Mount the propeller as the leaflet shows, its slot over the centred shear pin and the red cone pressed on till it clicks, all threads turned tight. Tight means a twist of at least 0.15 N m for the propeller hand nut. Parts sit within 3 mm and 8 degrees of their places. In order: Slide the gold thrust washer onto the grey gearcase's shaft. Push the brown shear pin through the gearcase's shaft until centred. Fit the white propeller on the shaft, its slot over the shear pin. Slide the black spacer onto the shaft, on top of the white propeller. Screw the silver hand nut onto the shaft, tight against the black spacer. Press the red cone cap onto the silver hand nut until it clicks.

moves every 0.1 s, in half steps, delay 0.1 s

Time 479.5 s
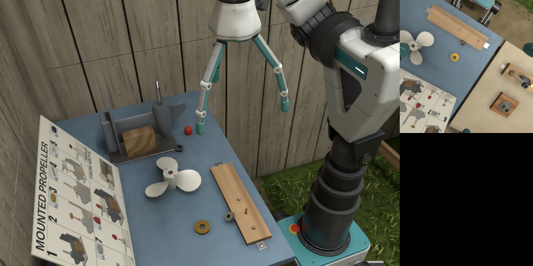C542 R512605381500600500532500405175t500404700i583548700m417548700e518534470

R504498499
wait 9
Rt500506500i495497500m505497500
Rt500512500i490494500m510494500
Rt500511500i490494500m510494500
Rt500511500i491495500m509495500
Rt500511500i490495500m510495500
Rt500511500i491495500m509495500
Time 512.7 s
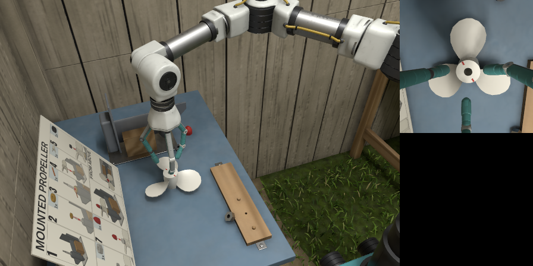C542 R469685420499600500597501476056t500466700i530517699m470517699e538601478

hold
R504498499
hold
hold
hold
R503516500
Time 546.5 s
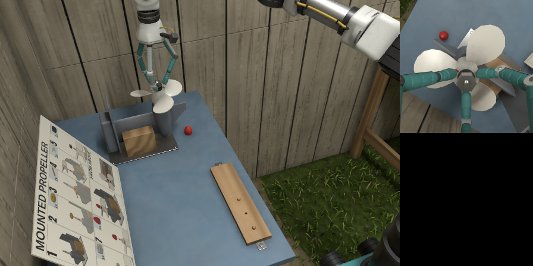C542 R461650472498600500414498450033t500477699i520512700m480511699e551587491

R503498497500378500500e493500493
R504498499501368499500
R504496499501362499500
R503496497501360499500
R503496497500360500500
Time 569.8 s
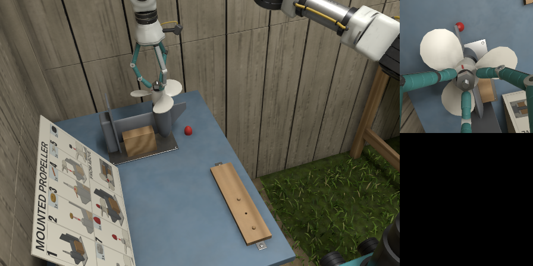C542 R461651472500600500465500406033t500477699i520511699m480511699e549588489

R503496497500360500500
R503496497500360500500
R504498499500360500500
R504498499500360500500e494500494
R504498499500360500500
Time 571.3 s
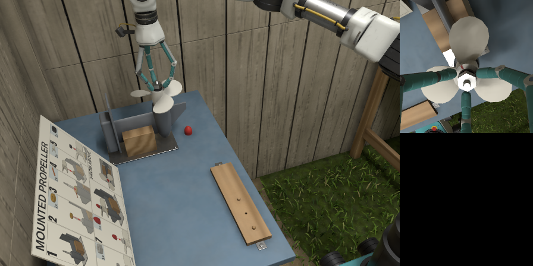C542 R461651472500600500544500590033t500477699i520511699m480511699e549589489

R504498499500360500500
R504498499500360500500
R504496499500362500500t500502500i498499500m502499500
R504496499500378500500t500504500i496498500m504498500
R503496500500402500500t500504500m504498500
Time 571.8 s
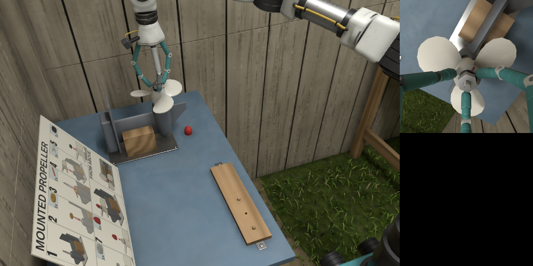C542 R461651472500600500450500587030t500478699i519511699m481511699e549590489

R503496497500438500500t500504500i496498500m504498500
R503496497500468500500t500504500i496498500m501500500
Rt500504500i496498500m499501500
Rt500504499i495497498m507496498
Rt500512496i484490494m519489493
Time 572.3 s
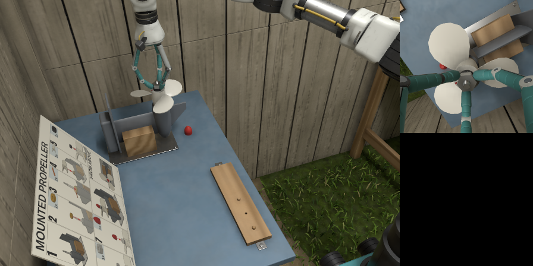C542 R461651472500600500423500564023t500483700i515509700m483510700e548591489

Rt500517493i479487490m523487490
R504496499500518500500i478487491m522487491e499498496
R504496499500548500500i478487490m522487491
R503496497499582501500t500517494i477487490m522486491
R503496497500610500500m523486490
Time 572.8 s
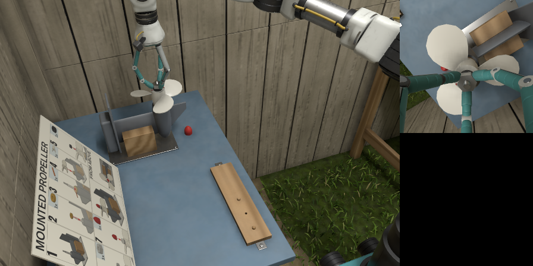C542 R461651472500600500438500578019t500485698i514508699m485509699e549590489

R504496499500628500500i476486489m524485490
R504496499500636500500t500518494i475486489e497494494
R504496499501638501500t500518493m524485489
R504496499501638501500t500519493i474485488m525484489
R504496499500638500500t500520492i472484487m527483488
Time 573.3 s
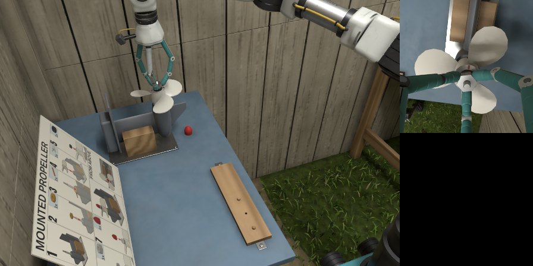C542 R461651472500600500515500599019t500485698i514508699m486509699e549589489

R504496499500638500500t500522491i470483485m529482486
R506496497500638500500
R506496497500640500500m528482487
R506496497499640501500
R506496497499640501500e497498497
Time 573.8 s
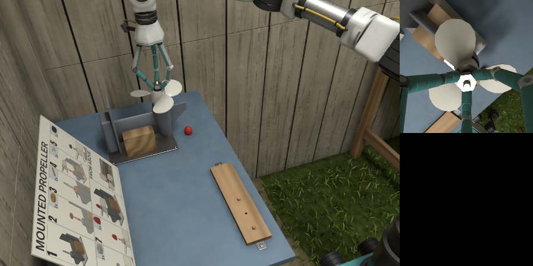C542 R461651472500600500594500534019t500485698i515507699m486509699e549589489

R506496497500638500500
R504496496500638500500
R504496496500628500500
R504496496500610500500
R504496496500588500500
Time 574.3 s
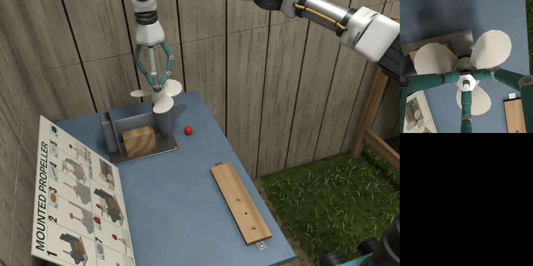C542 R461651472500600500584500446019t500484698i514507699m486508699e549589489

R504496496500568500500
R504496496500556500500
R504496496500550500500
R504496496500548500500
R504496496501546501500i470485486e499494496
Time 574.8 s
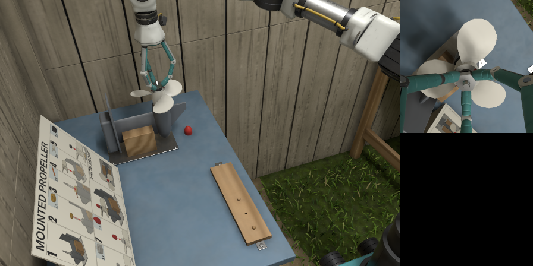C542 R461651472500600500554500416019t500484698i514506699m486508699e549589489

R504496496501546501500
R504496496500546500500i469486486m526481487
R504496496500548500500
R504496496500548500500
R504496496500542500500t501523492i467488486
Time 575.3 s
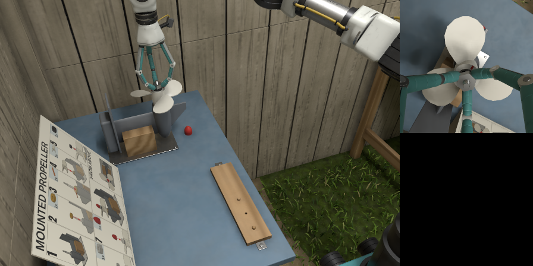C542 R461651472500600500524500403019t500484698i516505699m487509699e549588489

R506494497500534500500t501523492i467489486m524479488
R506494497500524500500
R506496497500520500500t501523492i466491486m522478488
R506496497499518501500
R504496499500498500500
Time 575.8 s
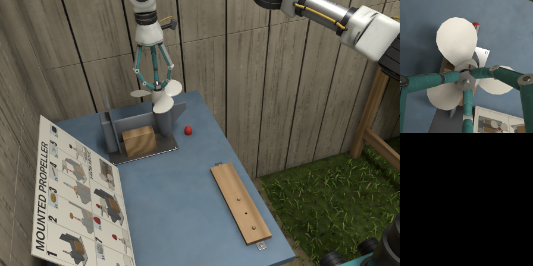C542 R461651472500600500507500400019t500484698i516504699m488510699e549588489

Rt501523492m522476488
Rt501523491i465492485
hold
Rt501523491m522476487
Rt501516495i476492491m517485492
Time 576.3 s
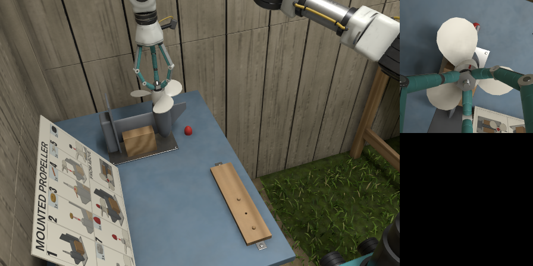C542 R461651472500600500509500400023t500482699i518505699m486510699e549588489

Rt500505499i493498498m505495498
Rt500499500i501500500m499500500
Rt500499500i501501500m499500500
Rt500498500i501501500m498500500
Rt500498500i501501500m498501500
Rt500495500i504504500m494502500
Rt500495500i503505500
hold
Ri501502500m498500500
R504492499i500501500
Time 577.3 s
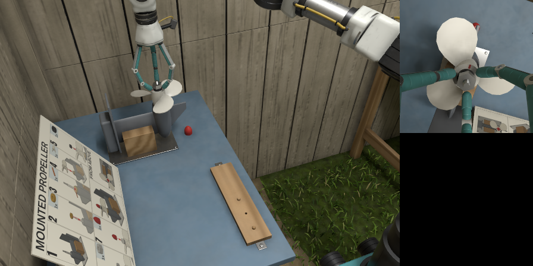C542 R461651472500600500509500400035t500475699i521511699m479512699e549588489

R504476499i500501500
R508458497
R520448494500498503500
R538452492503494506500
R562472493503490508500
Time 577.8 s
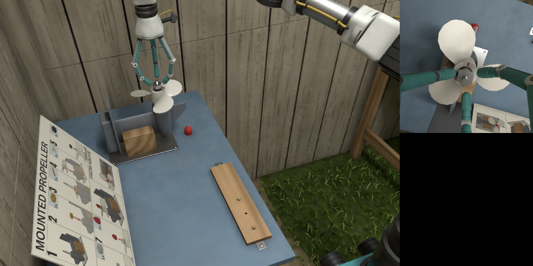C542 R463645471499600501510501401036t500475699i521512699m478512699e551586490

R585496493506486511500
R602528496509482517500
R610554496512480522500
R605580498512484525500
R595598500510488524500
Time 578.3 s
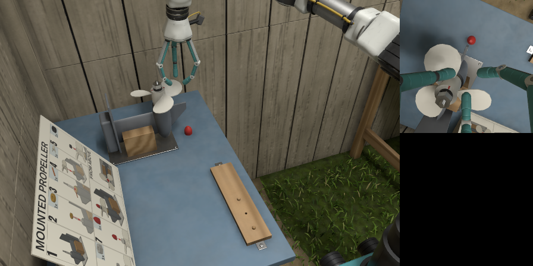C542 R480651472486599506520509403036t500475699i521512699m478512699e569596508

R575614503507494518500
R555622506503496511500
R531628511
R510630513
R487630516500500500500
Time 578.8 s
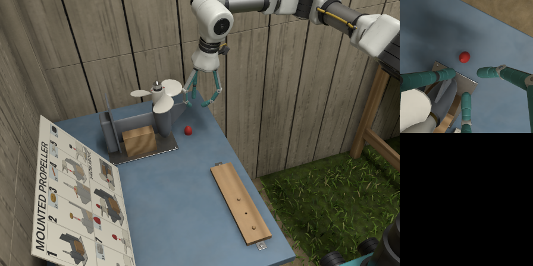C542 R490676474477597509522514404036t500475699i521512699m478512699e582610515

R471620516
R463600515
R466574512
R479544507
hold
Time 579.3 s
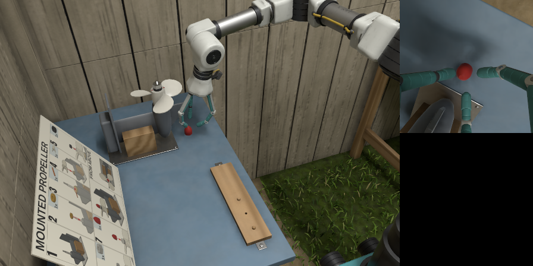C542 R484695477478597509522514404036t500475699i521512699m478512699e578609514

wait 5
R501496499
hold
hold
R501498499
hold
hold
R503500500
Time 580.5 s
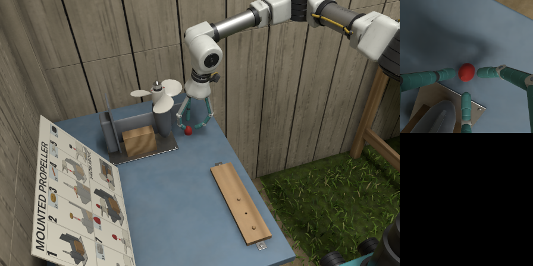C542 R483697477477597509522514404036t500475699i521512699m478512699e577609513

R499516501
R496532504
R493540504
R493536504
R496522501
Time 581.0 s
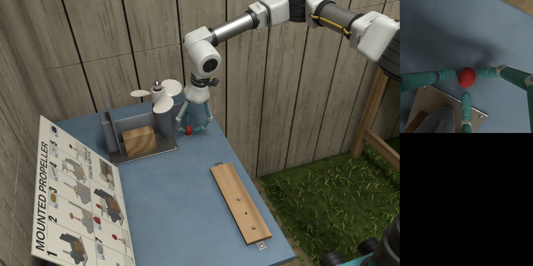C542 R482702478477597509522514404036t500475699i521512699m478512699e575609512

hold
hold
Rt500500501i501501501
Rt500501501i499500501m502499501
Rt500504500i497499501m504498500
Rt500506500m504498500
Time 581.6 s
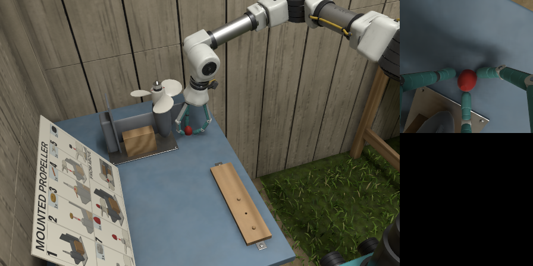C542 R481704478477597509522514404034t500476700i520511699m479512700e574609512

Rt500505500i496498501m505497500
Rt500505500i496498500m504498500
Rt500505500i496498500m504498500
Rt500504499i495497499m506497498
Rt500510496i487492495m514492494
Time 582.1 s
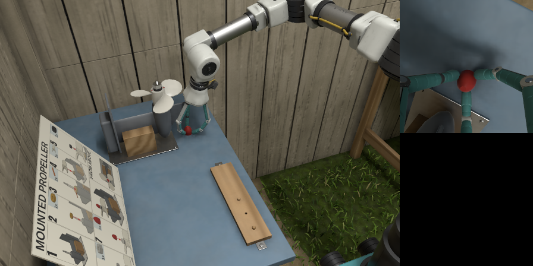C542 R481704478477597509522514404024t500482700i516509700m484509700e574609512

Rt500517493i479488491m522487490
Rt500517493i477487490m523487490
Ri478488491m522487491
Rt500516495
hold
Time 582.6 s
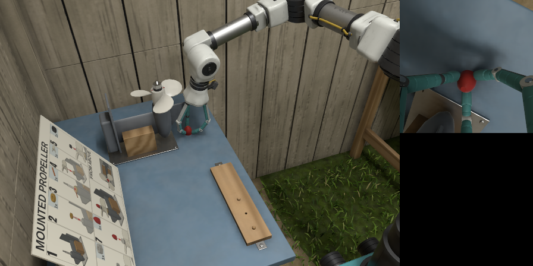C542 R481704478477597509522514404021t500484698i515509699m485509699e574609512

hold
R514482500
R527462501
R541432498
R549408495t500513496i481490493m519489493
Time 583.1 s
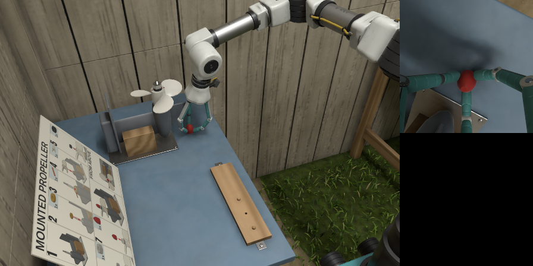C542 R483701478477597509522514404021t500484698i515509699m485509699e576609513

R548390488t500510497i485491494m516491494
R541378481
R524370476t500513496i482490493m518490493
R507368473t500515495i480489492m520488492
R487368476499502499500t500516495i478488491m522487491
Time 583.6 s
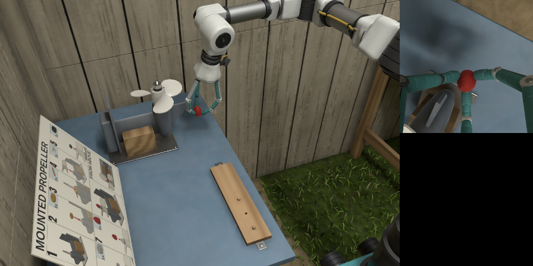C542 R491679476477597509522514404021t500484699i515509699m485509699e584611516

R470370479t500511497i484492494m516491494
R452374484
R439380485497500500500
R426388490t500511497
R419394491
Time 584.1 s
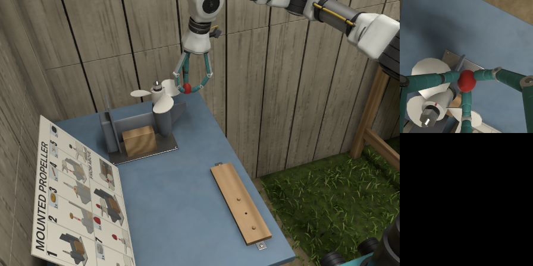C542 R482653472477597507522512403021t500483699i515509699m485509699e575604512

R414400497e427438446
R412408498
R422422503
R438438504
R462462502
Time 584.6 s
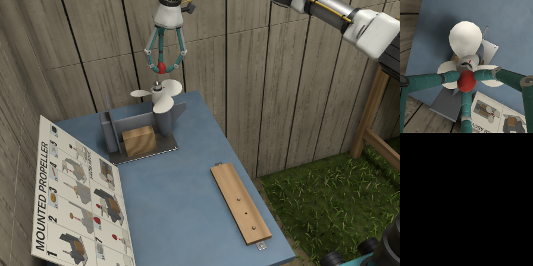C542 R464634472478597507522512403021t500483699i515509699m485509699e559590499

hold
hold
hold
hold
R504516499501500501500
R504536499
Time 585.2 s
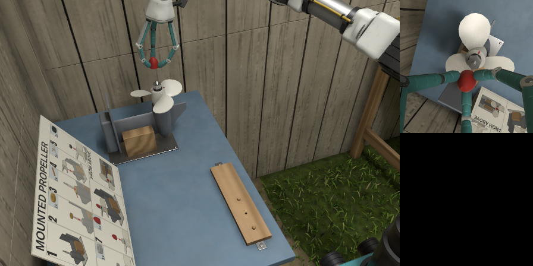C542 R461632472477597507522512403021t500483699i515509699m485509699e557589497

R504554499
R501558499
R501548499
R504536499
R504526499
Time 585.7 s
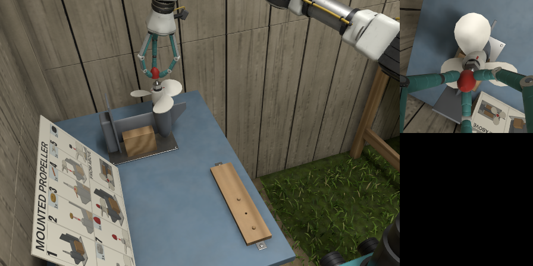C542 R461642472477597508522513403021t500483699i515509699m485509699e558593499

R504522499
R503514497
hold
hold
hold
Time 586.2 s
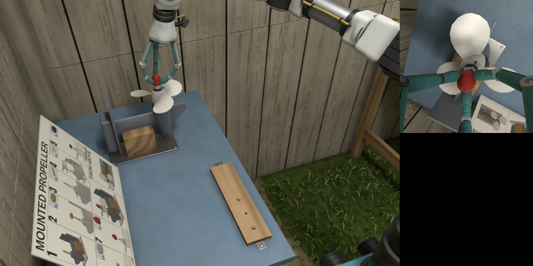C542 R461646472477597508522513403021t500483699i515509699m485509699e559594500

Rt500508498i488494496m512493496
Rt500503499i496498499m504498499
Rt500499500i501500500m499500500
Rt500499500i501501500m499501500
Rt500498500i501501500m499501500
Rt500498500i501501500m498501500
Rt500497500i502501500m498501500
Rt500498500
R504498499m498501500
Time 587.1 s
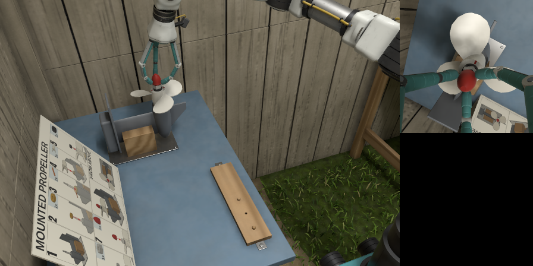C542 R461646472477597507522513403031t500478699i519511699m481511700e559594500

Rt500499500
R503496500501500499500
R500490500498500490500t500499500i501501500
R497482500494500480500
R494470500491500472500
R494462500488500469500t500502500i498499500m503498500
R496462499490500473500t500504500i496498500m504497500
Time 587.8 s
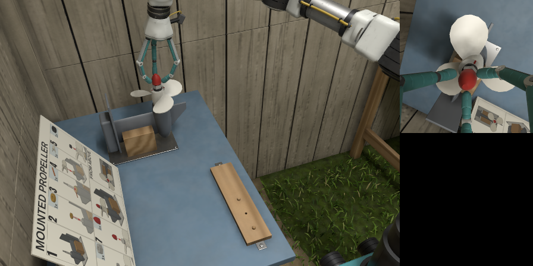C542 R461644472488599504523507403033t500477699i520512699m480512700e552591493

R499468499493500479500i496498500m504497500
R501478499496500487500t500504500i496498500m505497500
Rt500504500i496497500m505498500
R504492499t500504500i496497500m505498500
Rt500504500i496498500m505497500
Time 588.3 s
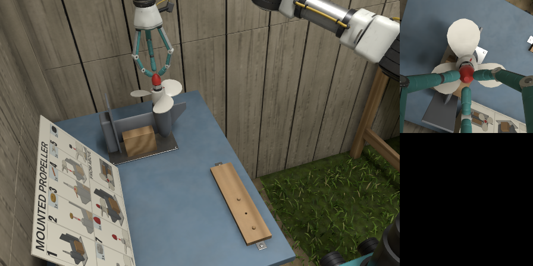C542 R461639472500600500523500403017t500484699i514508699m488507700e547588487

Rt500504500i496498500m504497500
Rt500504500i496498500m504497500
Rt500504500i496498500m505497500
R504498499t500504500i496498500m505498500
R504502499t500504500i496498500m504498500
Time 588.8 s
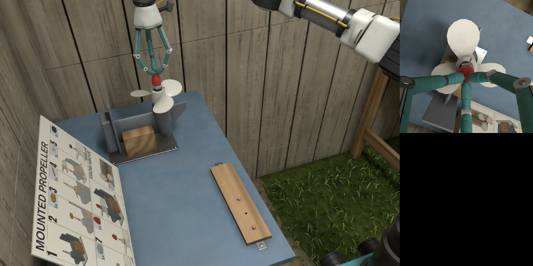C542 R461639472500600500523500403004t500490699i508505699m494503700e547588487

R504504499t500504500i496497500
R504510499t500504500i495497500
R504516499t500501500i498499499m503498499
R503524500t500504498i494497497m507496497
R501530501t500507496i490495495m511494495
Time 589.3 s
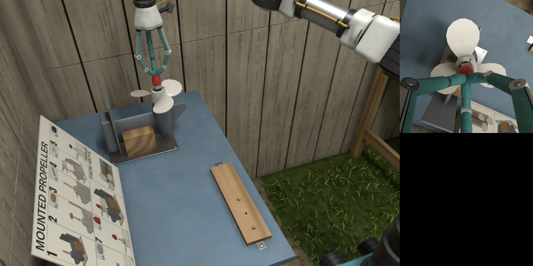C542 R461640472499600500524500403000t500493700i506503700m495502700e547589487

R501532501t500507497i490495496
R501534504
R501534504
R501536504
hold
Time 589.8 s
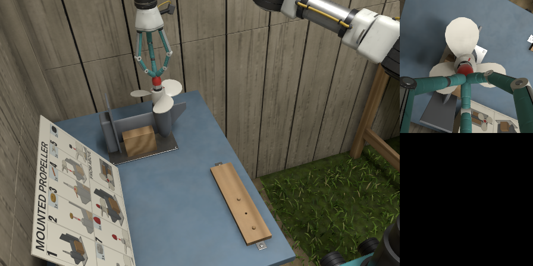C542 R461641471498600500524500403000t500493698i506502699m495502699e547589488

R500536506
hold
hold
R500524506t500507499i491496497
R500512506t500502500i496499499m505498498
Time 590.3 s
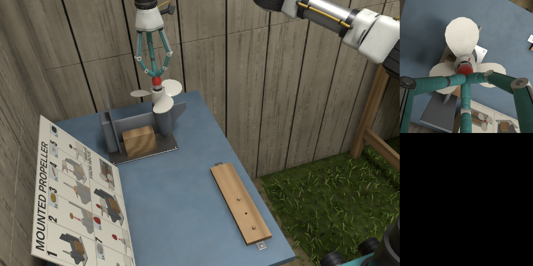C542 R461641471498600500524500403000t500493698i506503699m495502699e547589487

R501502504t500491501i506505500m493505500
R503494503t500484502i513508501m486509501
Rt500484501i515509501m484509501
hold
R507496496t500498500i503502500m497502500
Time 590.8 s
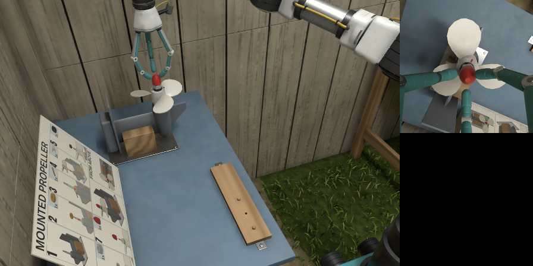C542 R460641472500600500523500403034t500476699i521512699m480512699e547589487

R506508497
R504520499t500501500i499499500e497502500
R504526499e499504501
R504526499e496510501
R504524499e500512503
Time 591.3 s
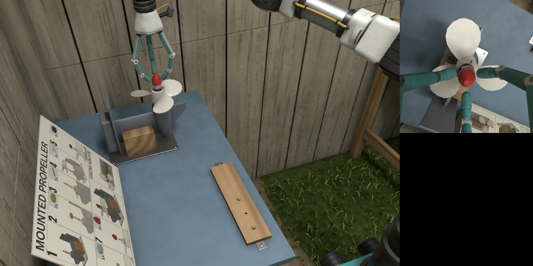C542 R461644472500600500523500403034t500477699i520512699m479512700e548589488

R501518499e497514500
R501510499e497506497
R503504497e496504496
Re496502496
hold
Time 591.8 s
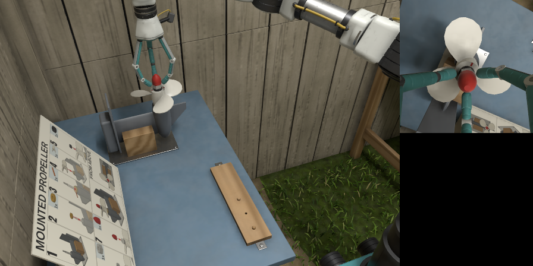C542 R461647472500600500523500403034t500477699i520512699m479512700e548590489

Rt500502500i498499500m503498500
Rt500505500i496498500m504497500
Rm504497500
Rt500505500i496498500m505497500
R504496499t500500501i501500500m505498500
Rt500501499i498499499m502499499
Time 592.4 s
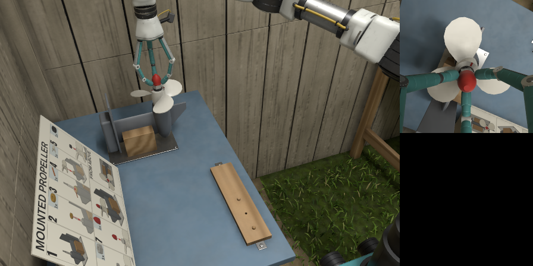C542 R461647472500600500523500403025t500481700i518510700m484509700e548590489

Rt500508497i490494497m510494496
Rt500514495i483490494m516491493
hold
Rm516491494
Ri484491494
Rm516490494
hold
R504492499t500513496i483490493m517490493
Rm518490493
R504490499i482489493
Rt500514495i481488492m519488492
Rt500516495i478487492m522487491
Ri478487491
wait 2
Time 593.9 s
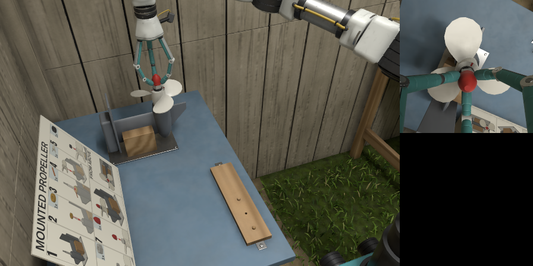C542 R461647472500600500523500403022t500483699i516510699m485509699e548590489

R506494497t500508498i488493496m511493496
Rt500500499i500500501m500500501
R506480497t500499500i501500500m499500500
R504462499t500499500i501501500m499501500
R503434497t500499500i501501499m499501499
R503410497t500497500i503502500m496502500
R504392499t500490501i508504500m492505500
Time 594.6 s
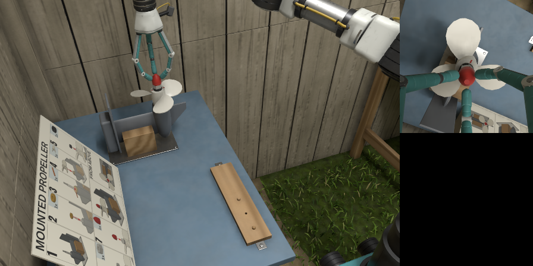C542 R461639472500600500523500403028t500480699i519511699m482510700e547587487

R504386499t500485501i512506500m488507500
R504400499t500487500i510506500m489506500
R506422497t500493500
R506452497
R504474499
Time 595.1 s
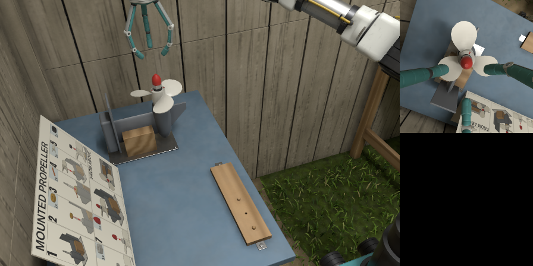C542 R461621472500600500523500403058t500464699i531518700m469518700e546580481

hold
hold
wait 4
R507498498
hold
hold
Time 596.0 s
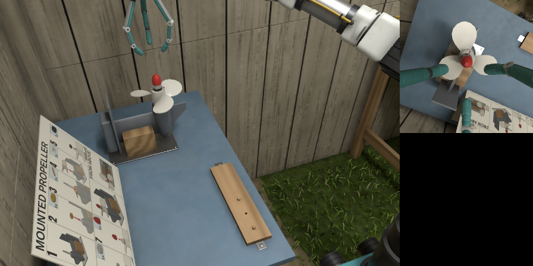C542 R461620472500600500523500403059t500464700i531518700m469518700e545578480

hold
R503498497
hold
hold
hold
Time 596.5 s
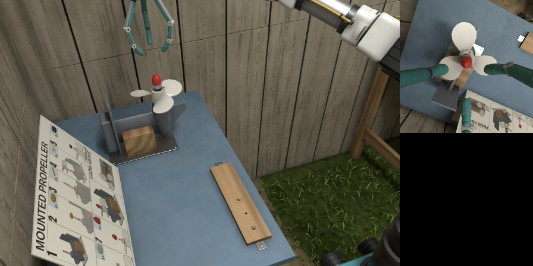C542 R461620472500600500523500403059t500464700i531518700m469518700e545578480

hold
hold
hold
hold
hold
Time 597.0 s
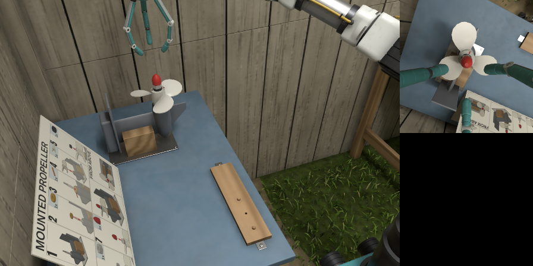C542 R461620472500600500523500403059t500464700i531518700m469518700e545578480

done
